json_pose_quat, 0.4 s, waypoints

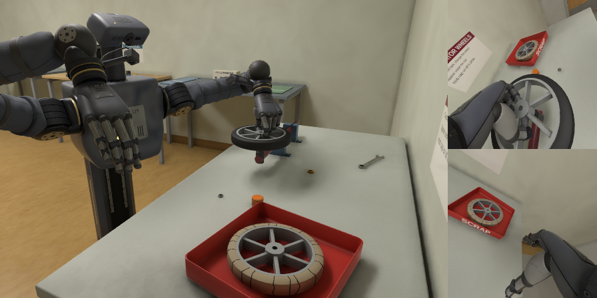R 530 -209 222, 0 0 -100, 100 0 0, 96, tips 15 -12 123, 21 106 124, 4 106 125, -13 107 122, -28 104 102. L 443 291 127, 1 -3 -100, -87 49 -2, 19, tips 17 -22 107, 18 -68 108, 6 -45 63, -10 -42 56, -22 -42 51. Base. Camera 1069 -427 434, -70 62 -35, 66 75 0
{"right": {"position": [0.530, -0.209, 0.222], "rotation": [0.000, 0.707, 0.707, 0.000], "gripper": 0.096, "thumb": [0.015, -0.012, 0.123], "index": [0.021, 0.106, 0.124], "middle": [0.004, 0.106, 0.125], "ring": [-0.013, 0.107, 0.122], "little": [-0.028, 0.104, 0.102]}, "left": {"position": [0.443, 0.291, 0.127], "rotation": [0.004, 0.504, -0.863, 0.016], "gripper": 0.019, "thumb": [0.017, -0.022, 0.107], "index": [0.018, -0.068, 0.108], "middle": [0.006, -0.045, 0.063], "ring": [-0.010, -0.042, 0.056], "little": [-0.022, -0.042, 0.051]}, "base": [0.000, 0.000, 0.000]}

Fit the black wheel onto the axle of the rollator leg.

{"right": {"position": [0.530, -0.210, 0.222]}, "left": {"position": [0.443, 0.291, 0.103], "rotation": [0.004, 0.505, -0.863, 0.016], "gripper": 0.004, "thumb": [0.018, -0.034, 0.103], "index": [0.019, -0.055, 0.103], "little": [-0.021, -0.041, 0.051]}}
